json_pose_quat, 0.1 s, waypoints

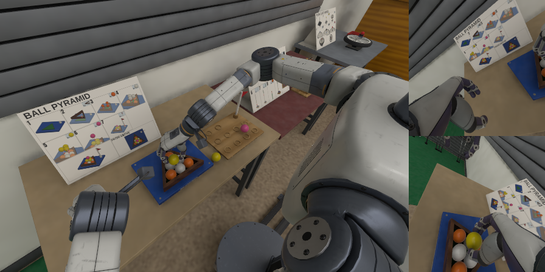R 502 74 109, -1 -1 -100, 66 75 -1, 36, tips 15 21 124, 24 72 126, 6 73 125, -11 42 56, -22 42 51. L 470 341 193, 0 0 -100, -100 0 0, 50, tips 15 -14 124, 23 -79 125, 6 -79 125, -10 -40 66, -21 -39 60. Base. Camera 189 355 691, 37 -56 -74, -80 -60 6
{"right": {"position": [0.502, 0.074, 0.109], "rotation": [0.002, -0.355, -0.935, 0.004], "gripper": 0.036, "thumb": [0.015, 0.021, 0.124], "index": [0.024, 0.072, 0.126], "middle": [0.006, 0.073, 0.125], "ring": [-0.011, 0.042, 0.056], "little": [-0.022, 0.042, 0.051]}, "left": {"position": [0.470, 0.341, 0.193], "rotation": [0.000, 0.706, -0.709, 0.002], "gripper": 0.050, "thumb": [0.015, -0.014, 0.124], "index": [0.023, -0.079, 0.125], "middle": [0.006, -0.079, 0.125], "ring": [-0.010, -0.040, 0.066], "little": [-0.021, -0.039, 0.060]}, "base": [0.000, 0.000, 0.000]}

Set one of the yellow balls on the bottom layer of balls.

{"right": {"position": [0.503, 0.080, 0.080], "rotation": [0.001, -0.355, -0.935, 0.002], "gripper": 0.022, "thumb": [0.016, 0.032, 0.123], "index": [0.023, 0.067, 0.125], "middle": [0.006, 0.067, 0.124], "ring": [-0.011, 0.043, 0.056]}, "left": {"position": [0.470, 0.340, 0.193], "rotation": [0.000, 0.704, -0.710, 0.002], "thumb": [0.016, -0.013, 0.124], "index": [0.023, -0.079, 0.126]}}
